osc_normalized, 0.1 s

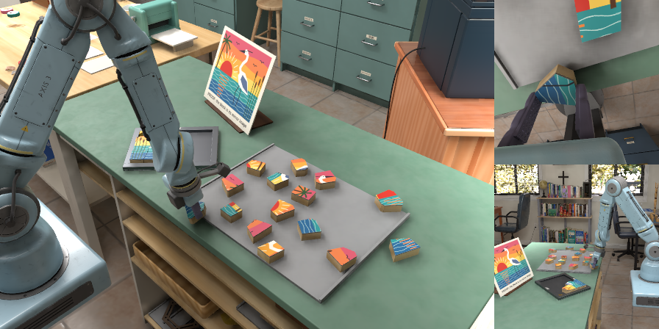R 401 -147 39, 22 -3 -98, -12 -99 0, 48. Base. Camera -91 -781 754, 58 56 -59, 69 -73 -1

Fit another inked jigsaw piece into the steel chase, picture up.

[0.000, 0.000, 0.065, 0.000, 0.000, 0.000, -0.13, 0.000, 0.000, 0.000]
